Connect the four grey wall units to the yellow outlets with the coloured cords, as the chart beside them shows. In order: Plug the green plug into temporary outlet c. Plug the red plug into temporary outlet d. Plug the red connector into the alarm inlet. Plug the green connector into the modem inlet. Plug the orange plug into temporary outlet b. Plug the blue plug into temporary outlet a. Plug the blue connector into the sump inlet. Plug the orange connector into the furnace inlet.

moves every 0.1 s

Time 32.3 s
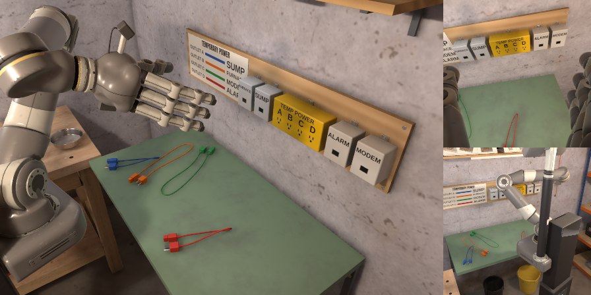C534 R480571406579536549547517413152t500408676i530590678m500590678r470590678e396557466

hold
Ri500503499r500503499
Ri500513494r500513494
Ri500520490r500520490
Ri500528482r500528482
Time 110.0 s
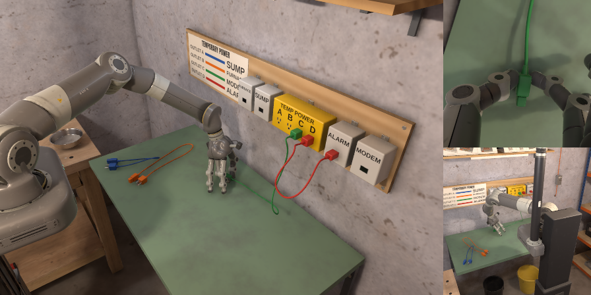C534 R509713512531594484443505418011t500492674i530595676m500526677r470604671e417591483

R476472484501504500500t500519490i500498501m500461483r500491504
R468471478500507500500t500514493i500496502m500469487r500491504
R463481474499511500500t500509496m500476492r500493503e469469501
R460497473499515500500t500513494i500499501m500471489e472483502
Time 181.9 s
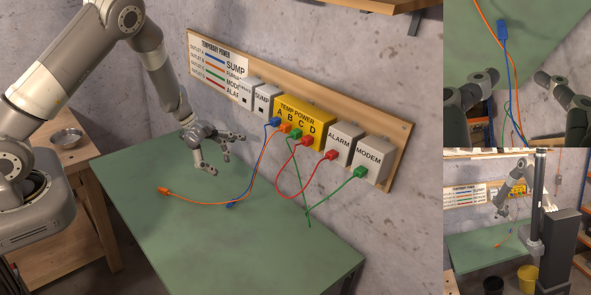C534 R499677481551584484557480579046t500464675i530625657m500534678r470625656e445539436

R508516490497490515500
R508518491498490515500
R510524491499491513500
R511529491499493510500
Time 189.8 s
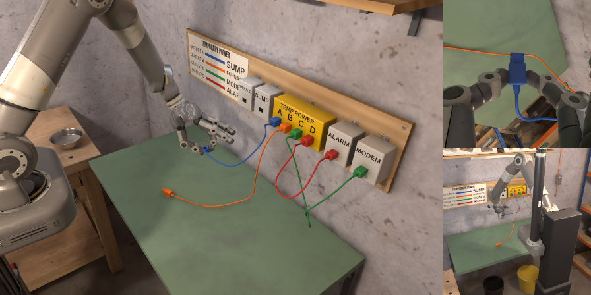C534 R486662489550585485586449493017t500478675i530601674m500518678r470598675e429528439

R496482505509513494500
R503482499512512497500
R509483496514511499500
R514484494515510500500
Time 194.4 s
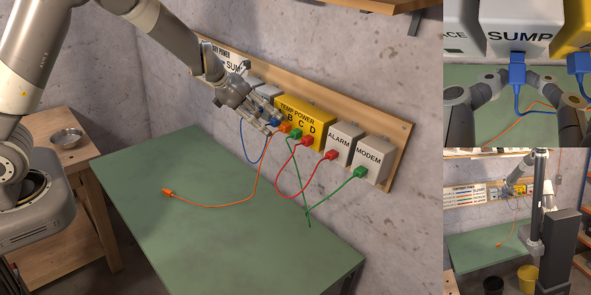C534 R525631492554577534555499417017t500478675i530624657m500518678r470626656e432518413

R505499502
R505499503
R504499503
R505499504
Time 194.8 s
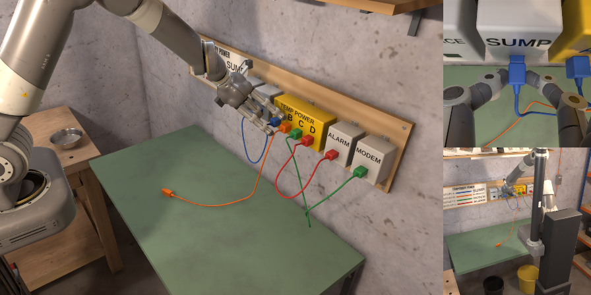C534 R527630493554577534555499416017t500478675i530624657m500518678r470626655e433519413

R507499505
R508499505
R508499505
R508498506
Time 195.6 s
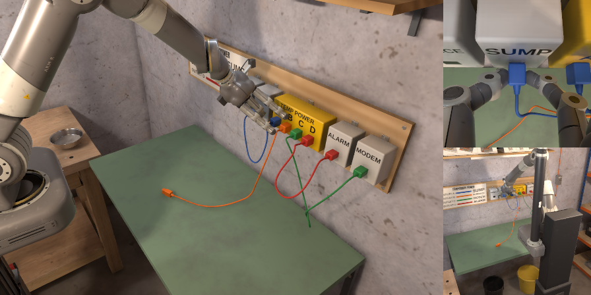C534 R529631494554578533554498416017t500479675i530624657m500518678r470629653e436521414

hold
hold
hold
hold
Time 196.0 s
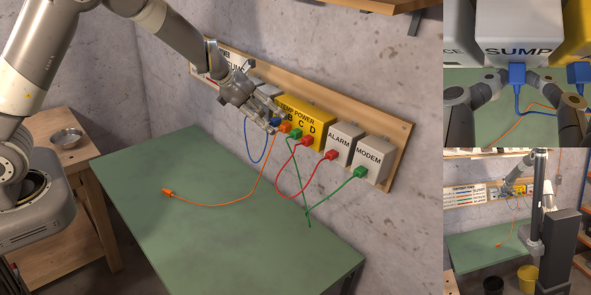C534 R529631494554578532553498415017t500479675i530624657m500518678r470628653e435520414

hold
hold
hold
hold
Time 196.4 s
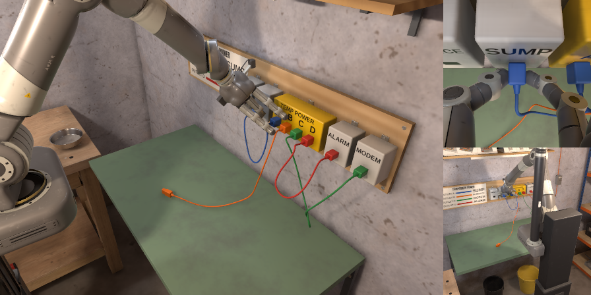C534 R529631494554578532553498415017t500479675i530624657m500518678r470628653e435520414

R499500499
R498500498
hold
R498500498
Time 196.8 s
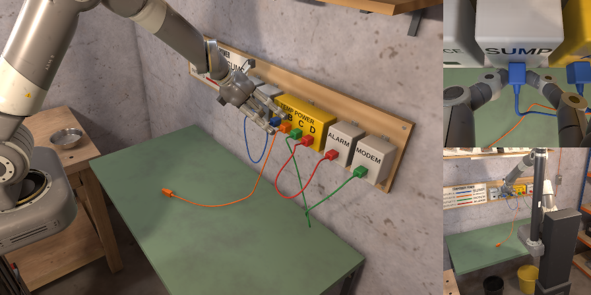C534 R529631494554578533553498415017t500478675i530624657m500518678r470628654e434520414

hold
hold
hold
hold
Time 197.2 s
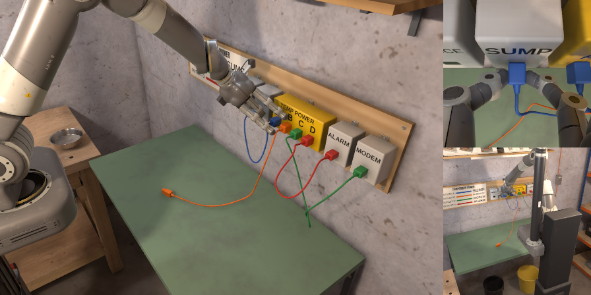C534 R529631494554578533553498415017t500478675i530624657m500518678r470628654e434520414

hold
R499500499499499501500t500510497i500502498m500473487r500496504
R500500500t500487500m500514499r500495504
R500500500500500501500t500485501m500517499r500495504
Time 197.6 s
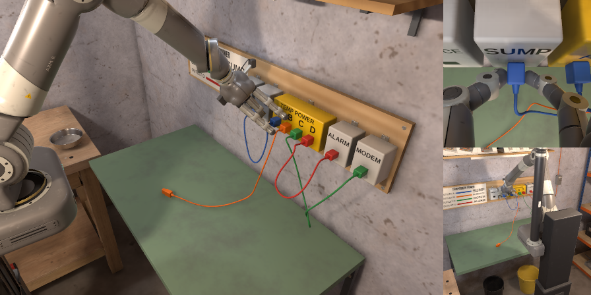C534 R529631494553578532553498415023t500474676i530624658m500520677r470627655e435520414

R499499500t500485500i500502498m500520499r500495504
R496496499t500492500m500510500
R492492496t500499500m500500501r500497503
R485486491500498500500t500503500m500496501r500499501
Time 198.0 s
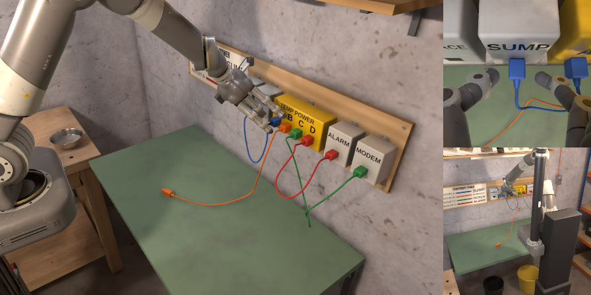C534 R526628492553578532553499415047t500464676i530624658m500534678r470623658e433519412

R477482486500497500500r500501499
R466485482500494499500r500502499
R458493482500489499500m500499500
R459507486500485500500
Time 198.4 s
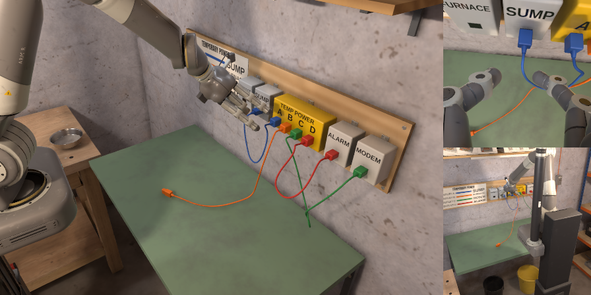C534 R511623485550577539563498422042t500467676i530623658m500532678r470625657e422511403

R464520490500482501500
R468526493500481501500
R469527494500481501500
R467527494501481501500
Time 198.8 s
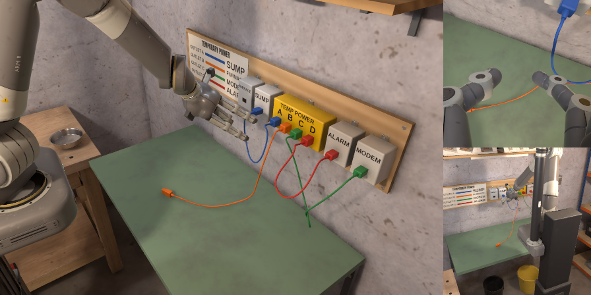C534 R496634482538578550582497443042t500467676i530623658m500531678r470625657e424511393

R467526494501481501500
R469526495501481501500
R471526496500481500500
R475525497500481500500
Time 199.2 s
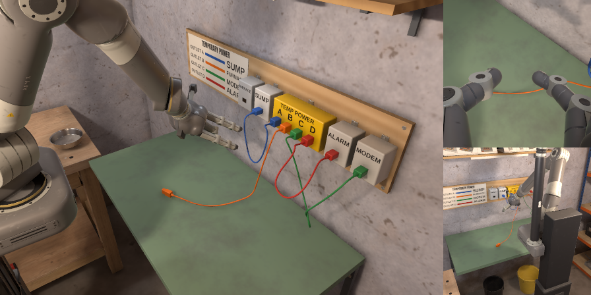C534 R482645480522578559595497469042t500467676i530623658m500531678r470625657e435518380

R479523499500482501500e543542453
R486521500501483501500e543550452
R491519500501483501500e539553458
R491518502500484501500e534556463
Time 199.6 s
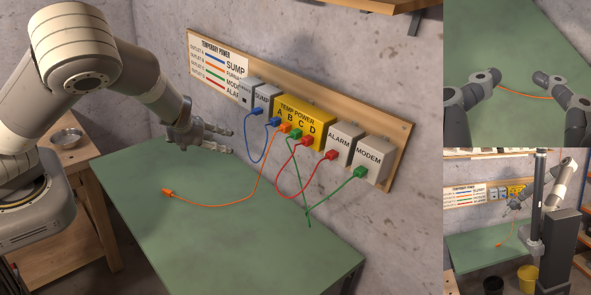C534 R476654480506577563600497494042t500467676i530623658m500531678r470625657e452537362

R491518503500484500500e530559468
R492519502500484500500e527560474
R492520502500483500500e523558480
R492521503500482500500e520557488
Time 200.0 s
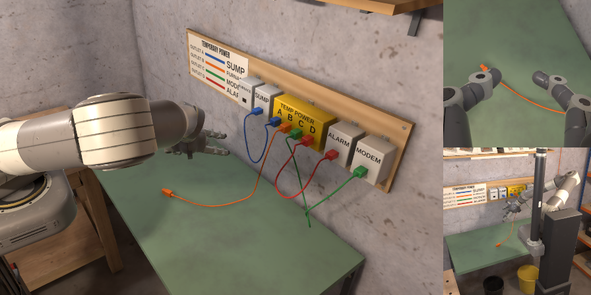C534 R472662481490577563598497520042t500467676i530623658m500531678r470625657e464562351

R491522503500481500500e517553494
R491521503500481500500
R491521503500482500500
R490520504499482500500
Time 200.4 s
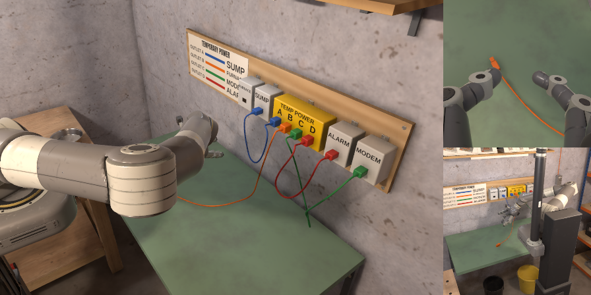C534 R467671482473577557588496547042t500467676i530623658m500531678r470625657e470584350

R490521504499482500500
R491521503500482500500
R491521503500481500500
R491521503499481500500
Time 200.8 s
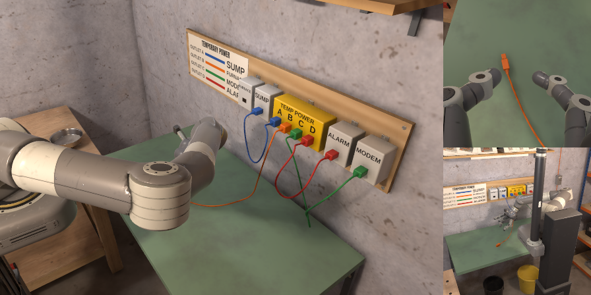C534 R463681483457577547571496570042t500467676i530623658m500531678r470625657e474598356

R491522504499482500500
R490524505500483500500e506530522
R489529505500485499500e503536519
R489531505500490499500
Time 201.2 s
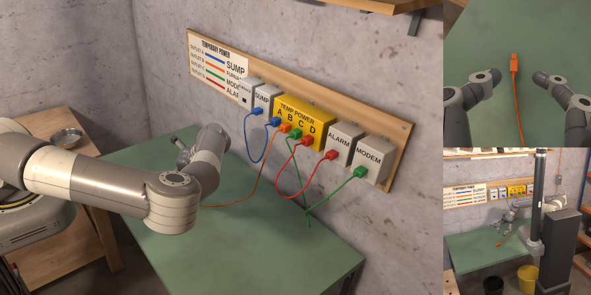C534 R458692485447577536552496585042t500467676i530623658m500531678r470625657e477611366

R491526505499495500500
R494519503
R497508502500500499500
R500502500
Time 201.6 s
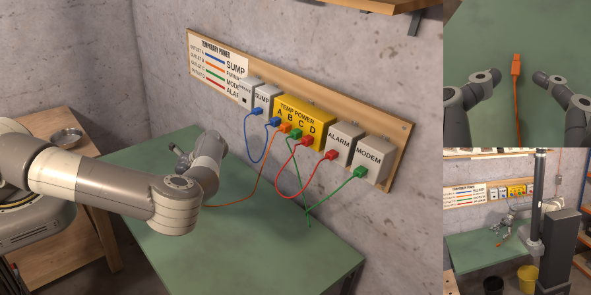C534 R456699486446577534550497587042t500467676i530623658m500531678r470625657e477617370

hold
hold
R497508502499501499500
R494517504497502497500
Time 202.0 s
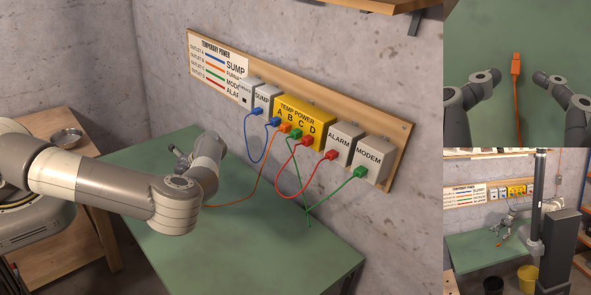C534 R455702487448579533551497586042t500467676i530623658m500531678r470625657e477617370

R491523505496502496500
R491525506496502496500
R492525505497502497500
R494522504499501497500
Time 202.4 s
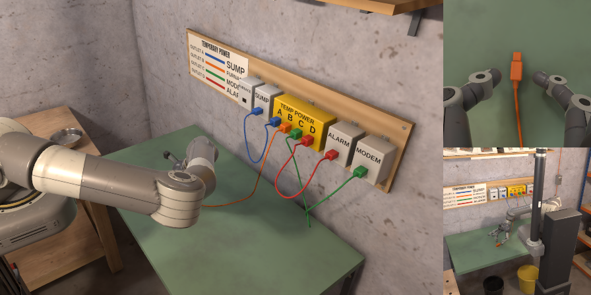C534 R452713489453583530553499585042t500467676i530623658m500531678r470625657e478619376

R496517502
R497512502
R498506501
hold
hold
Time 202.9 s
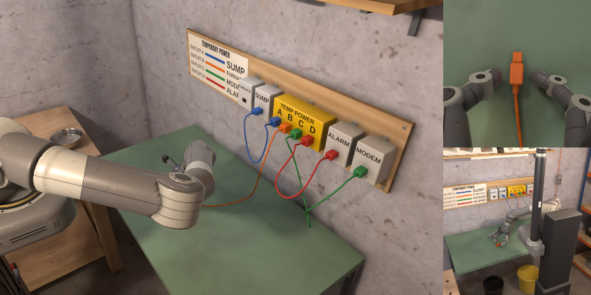C534 R451716490453583530553499585041t500467676i530623658m500531678r470625657e478621377

R500500500t500505500i500501499m500495500
R499498500500500500500
Rm500495500
Rt500505500m500495500
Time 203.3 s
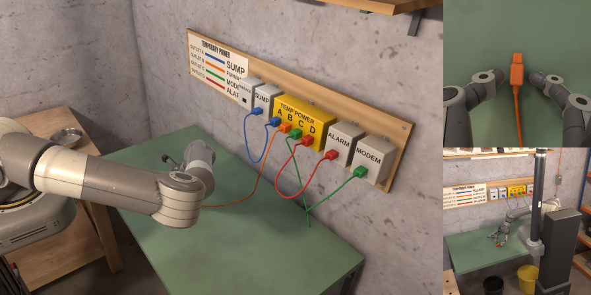C534 R451716490453583530553499585032t500471676i530622659m500527678r470625657e478621378

Rt500504500m500495500
R501499500t500504500m500495500
Rt500504500m500495500
Rt500504500m500495500
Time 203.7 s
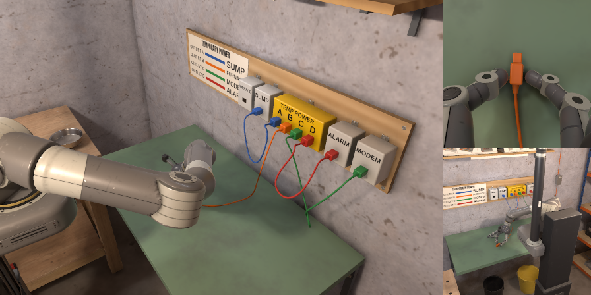C534 R451716490453583530553499585022t500476676i530622659m500521678r470625657e478621377

Rt500504500m500495500
Rt500504500m500495500
Rt500504500m500495500
R500499500t500501500m500498499
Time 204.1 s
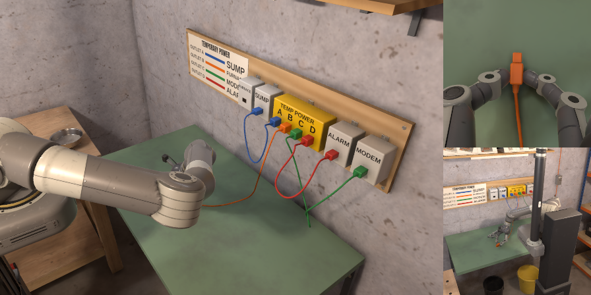C534 R451716490453583530553499585015t500479676i530622659m500517679r470625657e478621377

R500493499t500511496i500500499m500482492r500498502
R501485499t500521490i500497503m500466481r500494505
R503474499500501499500t500529485i500493505m500457473r500493506
R504465498500501498500i500493506m500458474r500492506
